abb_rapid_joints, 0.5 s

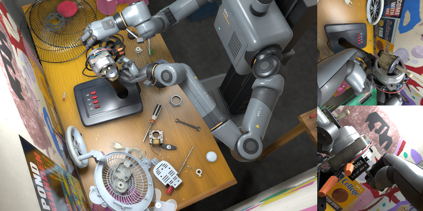R joints 44 13 -21 109 -8 -77 20, 676 -89 390, 64 -10 -77, 76 22 61, 0, tips 15 43 121, 24 50 124, 6 49 121, -14 43 56. L joints 55 65 -49 131 47 -46 -152, 597 5 381, 59 -79 16, -30 -4 95, 6, tips 17 -32 107, 25 -65 111, 6 -44 74, -13 -40 67. Torso joints 590. Base. Camera 675 587 1384, -16 -35 -93, -95 32 4
T_ROB_R: MoveAbsJ [44.0,12.6,-20.5,109.3,-8.3,-77.1,20.0], vmax, fine, tool0;
T_ROB_R: g_MoveTo 0.0;
T_ROB_R: Set_thumb [15.4,43.3,121.4];
T_ROB_R: Set_index [23.7,49.7,123.8];
T_ROB_R: Set_middle [5.6,49.1,121.0];
T_ROB_R: Set_ring [-13.6,43.2,56.2];
T_ROB_L: MoveAbsJ [55.3,65.2,-48.8,130.7,46.5,-45.8,-152.0], vmax, fine, tool0;
T_ROB_L: g_MoveTo 5.6;
T_ROB_L: Set_thumb [16.8,-31.9,107.1];
T_ROB_L: Set_index [25.5,-64.5,111.2];
T_ROB_L: Set_middle [5.6,-43.6,74.4];
T_ROB_L: Set_ring [-13.1,-40.1,66.8];
Set_torso [589.8];
Set_base [0.0,0.0,0.0];

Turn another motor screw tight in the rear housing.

T_ROB_R: MoveAbsJ [44.3,12.5,-20.6,109.5,-8.2,-77.6,19.8], vmax, fine, tool0;
T_ROB_R: g_MoveTo 0.2;
T_ROB_R: Set_thumb [21.6,71.5,106.5];
T_ROB_R: Set_index [22.7,31.9,114.8];
T_ROB_R: Set_middle [5.6,40.6,115.7];
T_ROB_R: Set_ring [-13.4,42.6,56.5];
T_ROB_L: MoveAbsJ [54.9,66.1,-48.3,131.7,46.8,-45.8,-151.7], vmax, fine, tool0;
T_ROB_L: g_MoveTo 3.6;
T_ROB_L: Set_thumb [16.9,-31.9,107.1];
T_ROB_L: Set_index [25.5,-60.5,109.3];
T_ROB_L: Set_middle [5.6,-43.6,74.5];
T_ROB_L: Set_ring [-13.3,-40.1,66.9];
Set_base [-0.1,0.0,0.0];
